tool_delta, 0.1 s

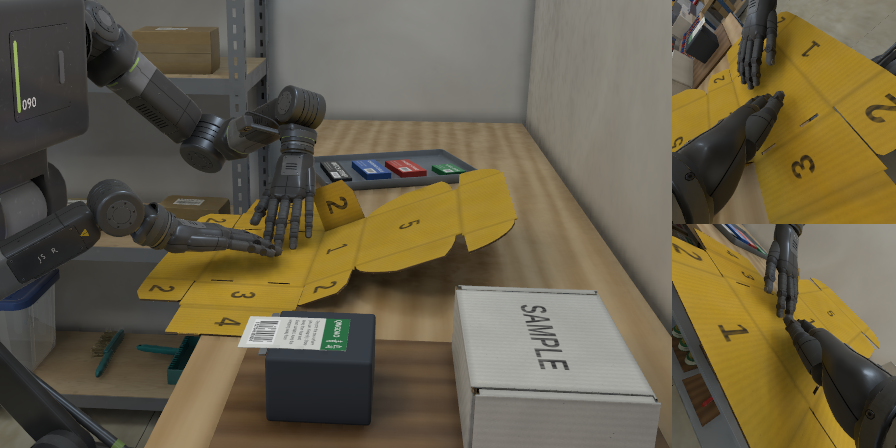R -178 505 1209, 28 95 15, 83 -31 46, 23, tips 56 104 74, 27 140 101, 3 145 110, -17 142 100, -40 123 85. L -86 482 1398, 3 99 14, 14 -15 98, 33, tips 55 -104 74, 27 -145 95, 5 -159 95, -18 -146 96, -40 -123 85. Base. Camera 1302, 0 32 95, 100 -1 0

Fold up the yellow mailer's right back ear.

R451490463509503489503t500500500i500503497m501506495r499502498l500500500 L503498511497501500497t501500500i500501501m499506508r500501501l500500500 B500500500
